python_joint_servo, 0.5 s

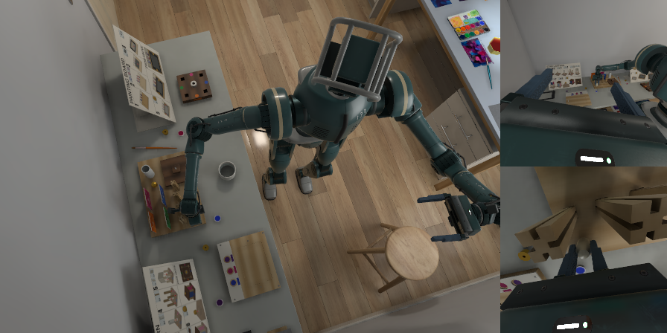R joints -27 56 21 88 -120 81 71, 273 -575 51, 0 0 -100, -100 -9 0, 25. L joints 66 30 -18 78 -55 88 -57, 503 140 578, -9 -99 -7, -97 11 -24, 110. Torso joints 502. Base. Camera 561 -428 1571, -29 8 -95, 18 98 3
right.servo_j([-0.463, 0.977, 0.372, 1.535, -2.094, 1.408, 1.247])
right.gripper.move(0.025)
left.servo_j([1.160, 0.527, -0.307, 1.356, -0.963, 1.538, -1.001])
left.gripper.move(0.110)
torso.move(0.502)
base.move(0.000, 0.000, 0.000)

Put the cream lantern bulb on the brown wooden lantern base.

right.servo_j([-0.807, 0.892, 0.745, 1.791, -2.048, 1.502, 1.078])
right.gripper.move(0.021)
